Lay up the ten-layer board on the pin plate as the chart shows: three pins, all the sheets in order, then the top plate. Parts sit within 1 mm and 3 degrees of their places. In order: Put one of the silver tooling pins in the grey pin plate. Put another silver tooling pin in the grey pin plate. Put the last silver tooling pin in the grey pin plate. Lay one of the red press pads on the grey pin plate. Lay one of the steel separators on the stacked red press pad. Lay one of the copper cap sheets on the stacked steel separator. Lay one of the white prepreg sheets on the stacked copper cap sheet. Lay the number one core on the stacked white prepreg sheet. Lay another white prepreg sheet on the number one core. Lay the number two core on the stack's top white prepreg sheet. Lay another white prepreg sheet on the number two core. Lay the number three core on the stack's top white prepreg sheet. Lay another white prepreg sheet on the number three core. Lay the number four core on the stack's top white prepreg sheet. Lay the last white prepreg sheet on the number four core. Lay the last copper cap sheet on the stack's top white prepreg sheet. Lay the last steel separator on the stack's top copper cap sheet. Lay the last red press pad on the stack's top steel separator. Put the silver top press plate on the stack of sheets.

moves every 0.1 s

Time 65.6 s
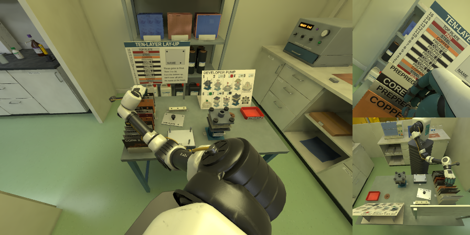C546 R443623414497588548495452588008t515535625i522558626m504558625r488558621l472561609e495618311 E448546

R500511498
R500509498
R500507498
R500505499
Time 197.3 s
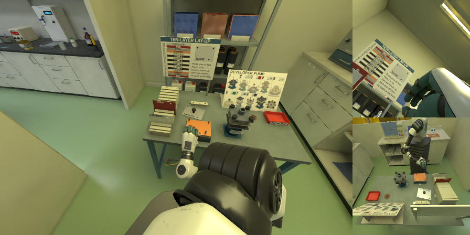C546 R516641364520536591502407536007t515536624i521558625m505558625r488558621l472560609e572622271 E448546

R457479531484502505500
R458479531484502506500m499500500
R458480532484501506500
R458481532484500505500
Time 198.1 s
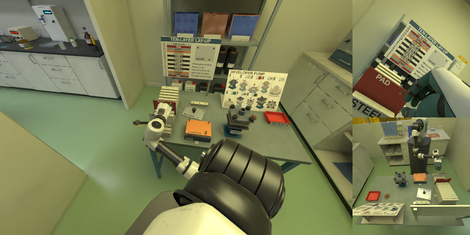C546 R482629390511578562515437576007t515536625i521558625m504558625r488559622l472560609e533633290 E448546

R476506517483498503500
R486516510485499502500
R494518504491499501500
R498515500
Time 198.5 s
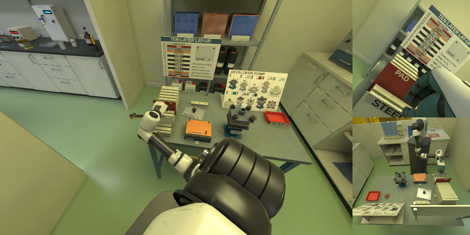C546 R476636393508588547515452587007t515536625i521558625m504558625r488559622l472560609e524632296 E448546

R500511498
R500509498
R500507499
R500506499
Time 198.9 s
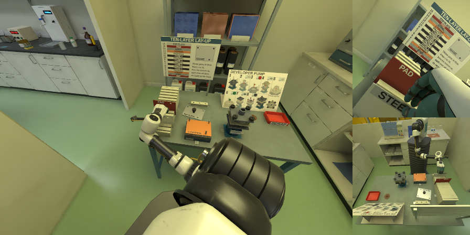C546 R476641393508588547515452586007t515536625i521558625m504558625r488559622l472560609e524632295 E448546

R500504499
R499502499
R499500499
hold
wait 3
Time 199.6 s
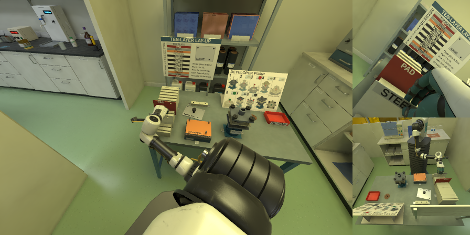C546 R476642393508588547515452586007t515536625i521558625m504558625r488559622l472560609e524632294 E448546

R501498499
hold
hold
hold
Rt500506500i500496501m500495500r500495500l500495500
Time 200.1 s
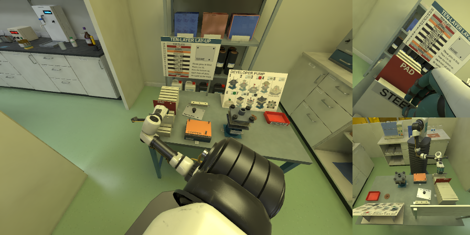C546 R477642393508588547515452586007t515536625i521558625m504557625r488558622l472560609e525632294 E448546

hold
Rt500507500i500494500m500495500r500494500l500494500
Rt501508497i500496498m501498499r500498499l500494500
Rt503523490i499489495m501495497r501495498
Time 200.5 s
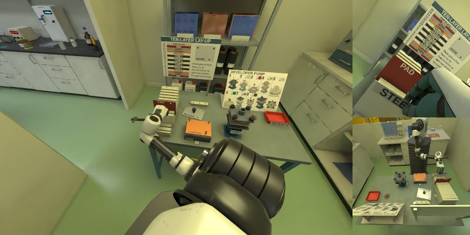C546 R477642393508588547515452587000t515539625i521553626m504554626r487555622l472552610e525632294 E448546

R500499499t505536480i498483491m501491494r501493497
R500496499499500500500t506539477i498481490m501490494r501493497
R500491500497500501500t505537479
R500485501495500501500m500489494r501492497
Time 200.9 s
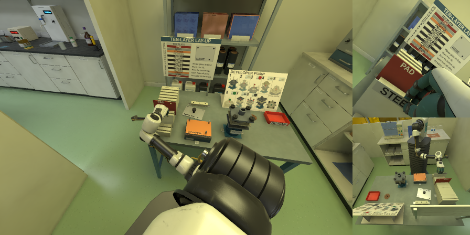C546 R477641393507590544515455588000t515542624i523553625m505554625r487555622l472551609e525632295 E448546

R500482501492499501500i497481491
R500480500491497501500
R500476500492496500500
R501474497495495499500
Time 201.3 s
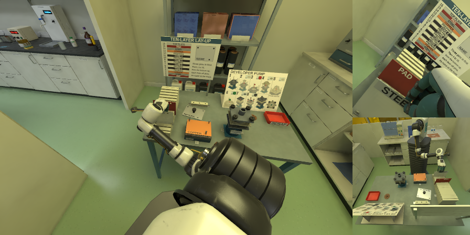C546 R477633393505594533510467594000t514542624i520553625m502553625r487553622l472551609e524629302 E448546

R503471492500494498500
R507472487506495497500
R509478484512496497500i499479490m502492496
R511483483516497497500
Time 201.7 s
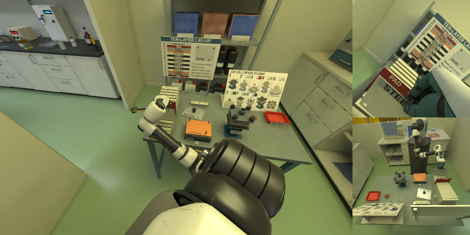C546 R480623388506590544502456590000t515542624i521554625m503551624r488550621l472551609e529629301 E448546

R512486483518499497500
R513488483518499497500
R515489482518499497500
R518490481518499497500
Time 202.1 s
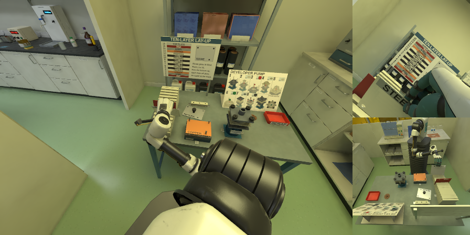C546 R486618382509575566498434575000t516542624i522554626m504552624r488550621l472551609e540632291 E448546

R520491480518499496500
R522493480518499496500
R524494479518499496500
R526499482517499497500
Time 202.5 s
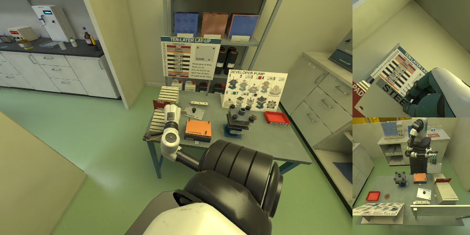C546 R496615374511554583493417555000t516542624i522554626m504552624r488550621l472551609e559628284 E448546

R526506490516501497500
R527512496517502497500
R528515498518501497500
R531516497518500497500t503535480i497478489
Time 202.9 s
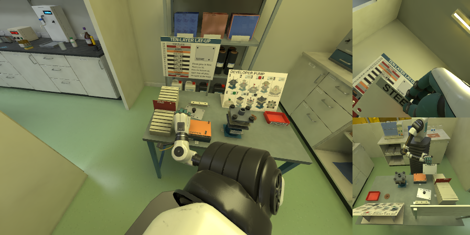C546 R509620373513531594490406533000t516542624i522554626m503552624r488550621l472551609e575618285 E448546

R533516496518500497500
R534517496518500497500
R535520495518499497500
R535523495516498498500
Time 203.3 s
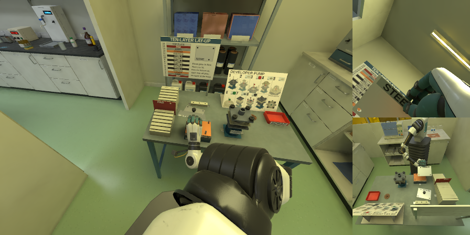C546 R524628371512505599485401507000t516543624i521554626m503552624r488550621l472551609e582611287 E448546

R532525496513498498500
R525524497510499498500
R517522497506500499500
R509515498503500499500
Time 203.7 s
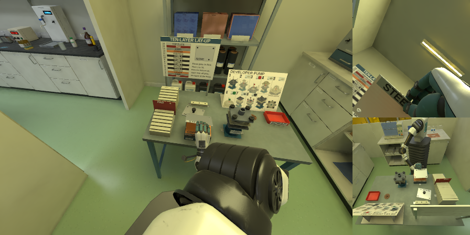C546 R534638369510492599483402494000t516543624i521554626m503552624r488550621l472551609e580613286 E448546

R503506499t502535480i498477488
hold
R499499500500501500500
hold
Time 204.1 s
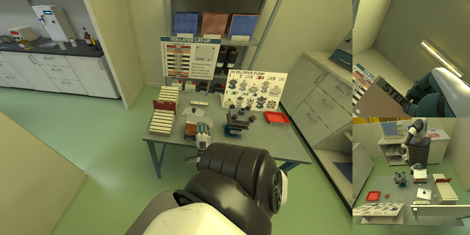C546 R535639369510492599483402494000t516542624i521554626m503552624r488550621l472551609e579614286 E448546

hold
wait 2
R498498500
R497498501
hold
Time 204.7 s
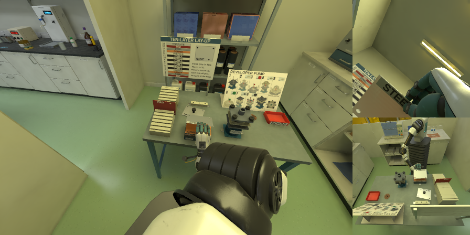C546 R535639370511492599483402494000t516542624i521554626m503552624r488550621l472551609e578614286 E448546

hold
Rt501535480
R499499499501500500500
R500507499507500498500
R500516498512500496500
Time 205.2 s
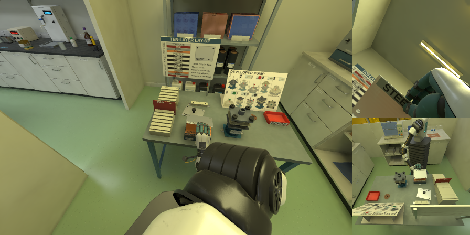C546 R535640370510488599482402490000t516542624i521554626m503552624r488550621l472551609e576616286 E448546

R499522498515500495500
R498521498515500496500
R498515499509500497500
R498509499
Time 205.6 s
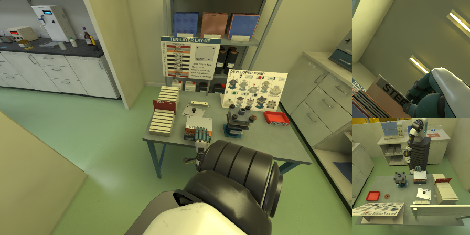C546 R535648368509469595477407472000t516542624i521554626m503552624r488550621l472551609e562624290 E448546

R499505499
R499505499
R499505500499499500500
R499504501497499501500
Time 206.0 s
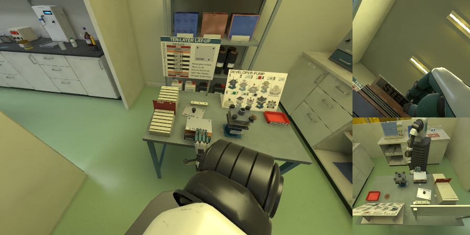C546 R535652368509470595477407472000t516542624i521554626m503552624r488550621l472551609e559626291 E448546

R500502501496499501500
R499500500495500500500t500534481
R499498500495500500500
R499497500494500501500
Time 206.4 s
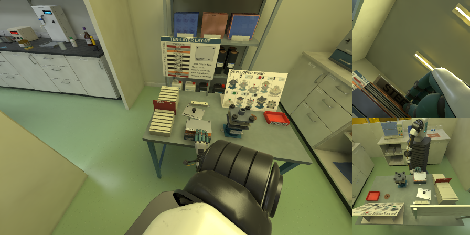C546 R535653369508477597478405479000t515542624i521554626m503552624r488550621l472551609e562625289 E448546

R499497500493500502500
R498497499492501503500
R498498499491501503500
R498499499491501503500
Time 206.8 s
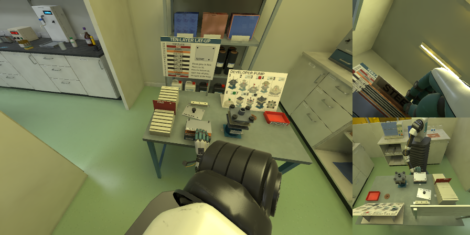C546 R535653369510490599482402492000t515542624i521554626m503552624r488550621l472551609e567623285 E448546

R499498499489501504500
R499498499486501506500
R498499499490501504500
R498499499
